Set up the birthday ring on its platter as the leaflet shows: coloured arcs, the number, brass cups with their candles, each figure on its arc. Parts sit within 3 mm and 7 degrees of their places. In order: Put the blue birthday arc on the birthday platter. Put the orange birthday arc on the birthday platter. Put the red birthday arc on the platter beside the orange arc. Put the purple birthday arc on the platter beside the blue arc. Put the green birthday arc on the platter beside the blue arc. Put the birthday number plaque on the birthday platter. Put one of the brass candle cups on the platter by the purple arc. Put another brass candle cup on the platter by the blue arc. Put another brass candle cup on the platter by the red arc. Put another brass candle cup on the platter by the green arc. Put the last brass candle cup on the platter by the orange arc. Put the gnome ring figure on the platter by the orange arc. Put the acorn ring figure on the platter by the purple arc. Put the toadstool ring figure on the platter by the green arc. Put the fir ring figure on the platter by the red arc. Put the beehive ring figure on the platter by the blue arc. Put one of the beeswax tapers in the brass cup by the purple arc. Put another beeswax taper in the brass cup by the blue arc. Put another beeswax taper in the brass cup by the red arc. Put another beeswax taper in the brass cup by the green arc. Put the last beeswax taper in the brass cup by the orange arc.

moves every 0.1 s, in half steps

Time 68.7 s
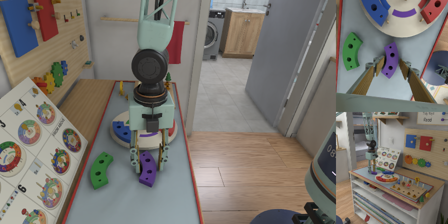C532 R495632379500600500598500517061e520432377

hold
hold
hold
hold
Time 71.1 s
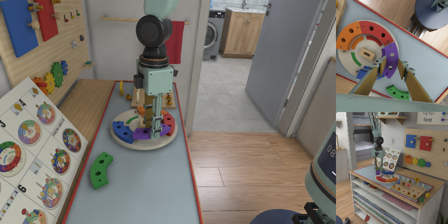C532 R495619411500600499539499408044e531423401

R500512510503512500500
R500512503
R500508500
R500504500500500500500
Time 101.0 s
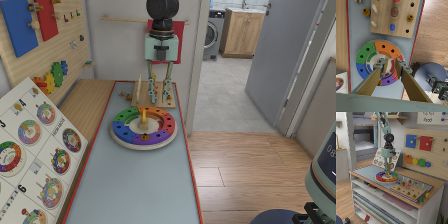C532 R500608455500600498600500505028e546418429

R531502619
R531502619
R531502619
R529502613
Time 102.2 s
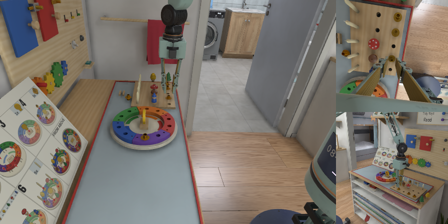C532 R512621500500600499600500505028e555435460

R499506498
hold
hold
hold
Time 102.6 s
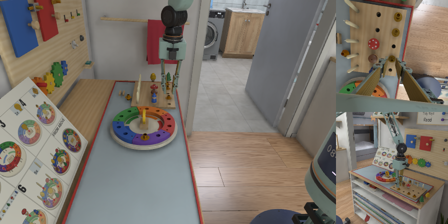C532 R512622500500600500600500505028e555435460

R500508500
R500516500
R499526498
R499530498
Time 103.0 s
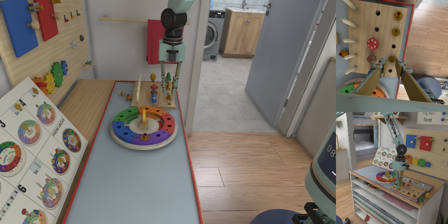C532 R512625500500600500600500505028e553438461

R500526500
R500516500500500500481
R500506500
hold
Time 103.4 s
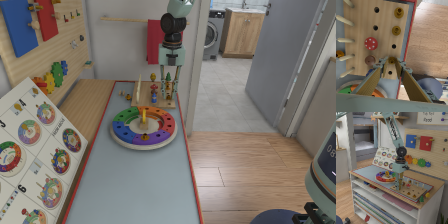C532 R512629500500600500600500505028e552441462

hold
hold
hold
R500500500501500502493
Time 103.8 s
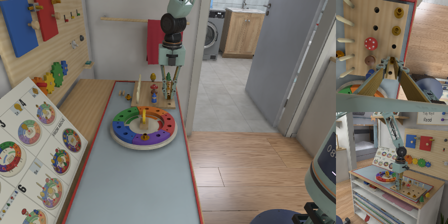C532 R512629500500600500600500505014e552441462

hold
R500498500500500500500
R500488500
R499476498
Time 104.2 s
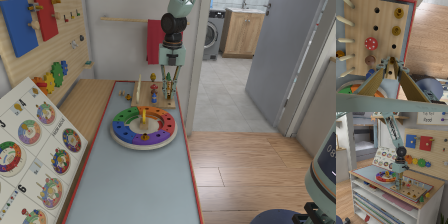C532 R512628500500600500600500505014e553440462

R496450491
R489432481
R476426461
R459440441
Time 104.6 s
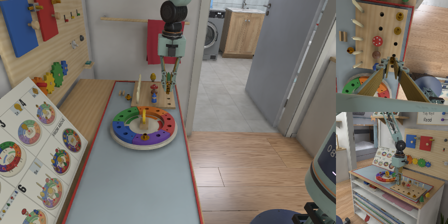C532 R509616496499600501600501505014e555430455

R446464420
R437482405
R431498397
R430500395
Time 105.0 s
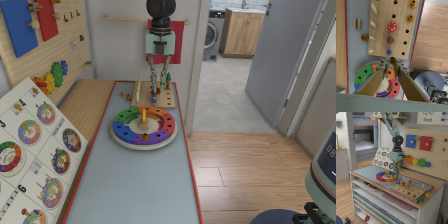C532 R496611477501600501600499505014e547426440

R430500395
R430500395
R430500395
R430502395
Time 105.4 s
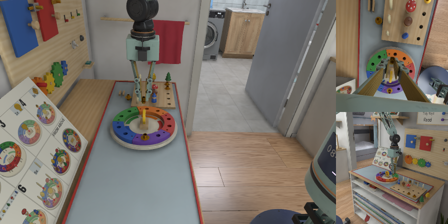C532 R481610454501600501600499505014e537426425

R430500395
R432502398
R441502410
R450504425
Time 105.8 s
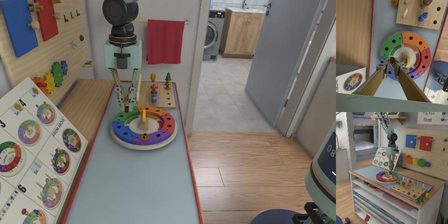C532 R467611433501600502600499505014e529428410

R465512446
R478522467
R489530486
R498530497
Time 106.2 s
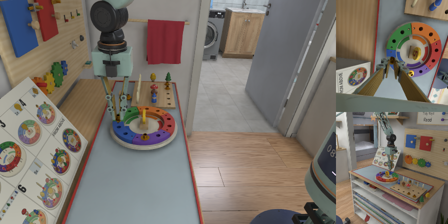C532 R462615425501600501600499505014e525432405

R500524503
R501512502
R500504500
R500502500
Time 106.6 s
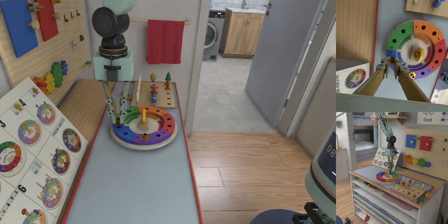C532 R462618425500600500600500505014e524435406

R500502500
hold
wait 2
R500502500
R500506500
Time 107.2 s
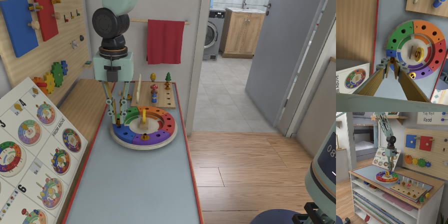C532 R462618425500600500600500505014e524435406

R500510500
R500512500
R500512500
R500510500
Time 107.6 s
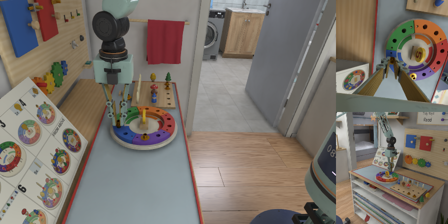C532 R462621425500600500600500505014e523437406

R500510500
R500510500
R500510500
R500508500
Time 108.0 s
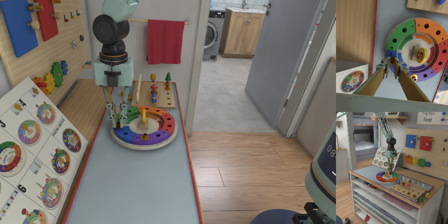C532 R462623425500600500600500505014e522438407

R500506500
hold
hold
R500500500500500500511
hold
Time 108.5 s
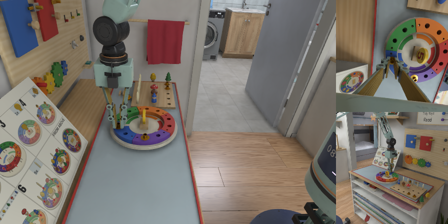C532 R462624425500600500600500505014e521439407

hold
hold
hold
R500498500
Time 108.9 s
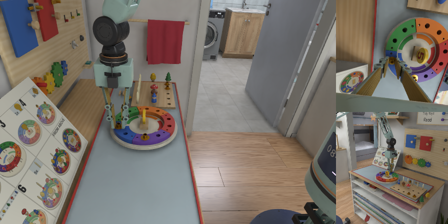C532 R462624425500600500600500505025e521439407

R500494500
R501484502
R501476504500500500503
R500472517500504500500
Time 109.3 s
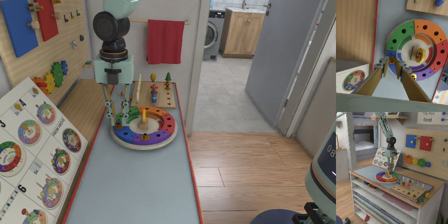C532 R462620426500600500600500504025e523437406

R498476534500508500500
R498486561500514500500
R497496584500520500500
R498500606499526498500
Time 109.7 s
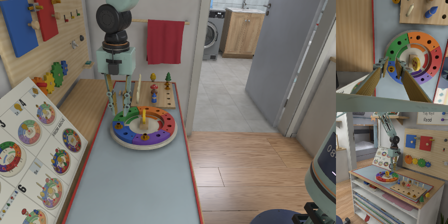C532 R462617440500600500600500492028e525436413

R498502618500530500500
R497500624501530502500
R499500623501530502500
R497500624503530500500
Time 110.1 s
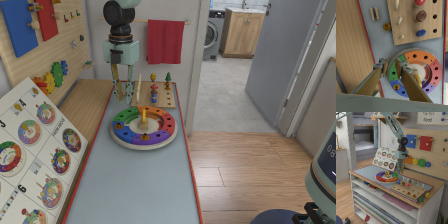C532 R461617466500600499595499470028e529442430

R497502624503530500500
R498502618503528500500
R499504610504526502500
R499508586504520502500
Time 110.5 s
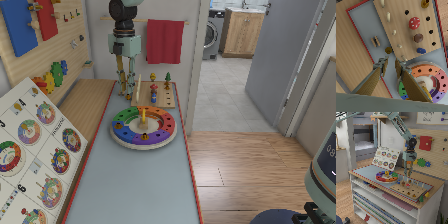C532 R461618490501600498587499452028e532451444

R498514561504514502500
R497520537506510501500
R499520516
R500514503
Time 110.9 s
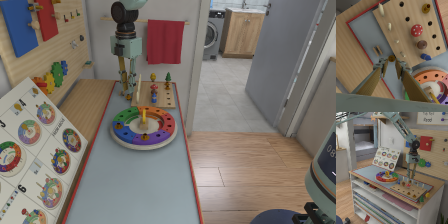C532 R461622497501600499584499446028e532456449

R498506501
hold
R499502498
hold
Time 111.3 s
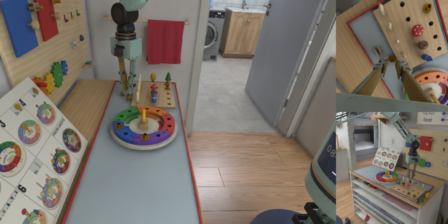C532 R460622497500600500585500447028e532457449

hold
hold
R500508500
R500516500
R502528499
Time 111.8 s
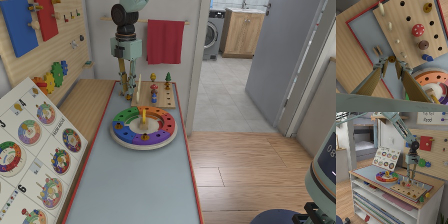C532 R460624497500600500585500447028e531458449

R502532499
R500526500
R498514501500500500481
R498504501
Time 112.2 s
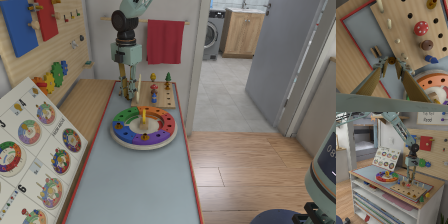C532 R461629497501600500585500447028e530461450

hold
hold
hold
hold
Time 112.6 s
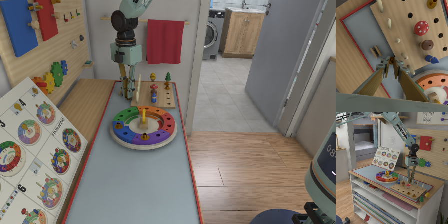C532 R460629497500600500585500447014e530462450

R499500498500500500493
hold
R500498500
R500488500
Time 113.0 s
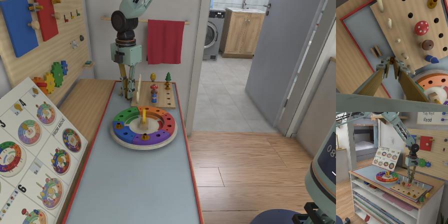C532 R460629497501600500585500447014e530462450

R502472499
R508446491
R517424480
R534412455
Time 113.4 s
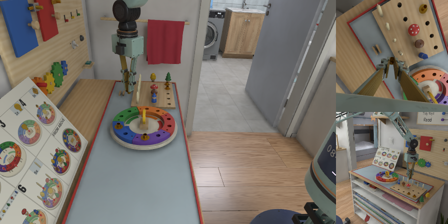C532 R463616494499600501585501447014e533452447

R548412434499500498500
R566428414
R578448403
R583474397
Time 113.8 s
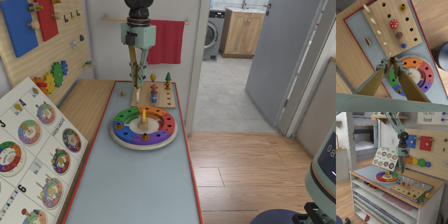C532 R477603476497600502585504447014e542429436

R582492395
R583502394
R583502394
R582500395
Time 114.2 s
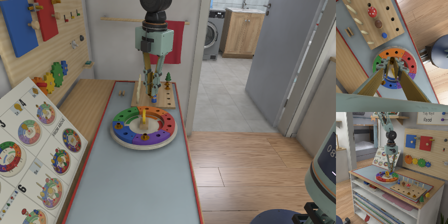C532 R494602453498600502585503447014e546416426

R580500396
R576504404
R565508417
R548526440
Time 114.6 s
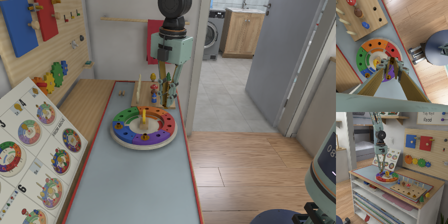C532 R509603434498600502585503447014e548409416

R531544462
R514562482
R507566492
R502548499
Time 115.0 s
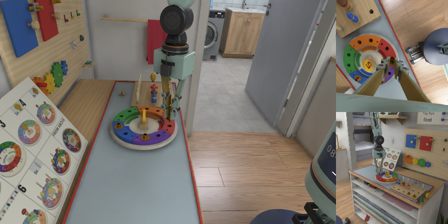C532 R512616431501600500585499447014e542416417

R500528500
R502510499
R500506500
R500502500
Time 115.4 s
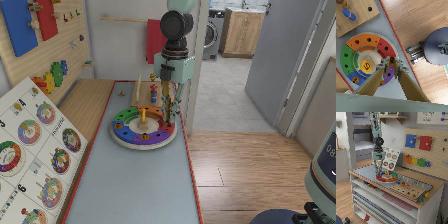C532 R512618431500600500585500447014e539420418

hold
hold
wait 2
R501502502
R501506502
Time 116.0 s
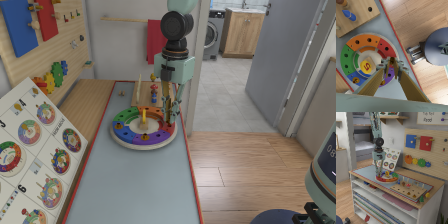C532 R512618431500600500585500447014e539420418

R500510500
R500510500
R500510500
R500510500
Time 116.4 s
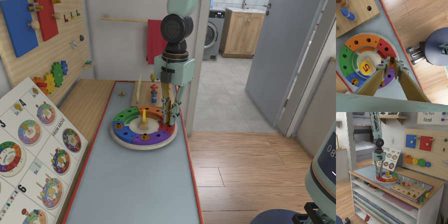C532 R512621431500600500585500447014e538422419

R500512500
R500512500
R500510500
R500510500
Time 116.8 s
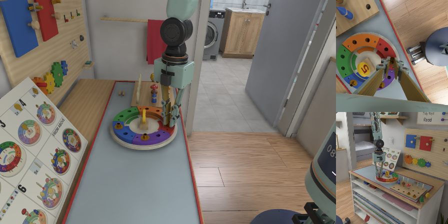C532 R512623431500600500585500447014e537424419

hold
hold
hold
R500500500500500500511
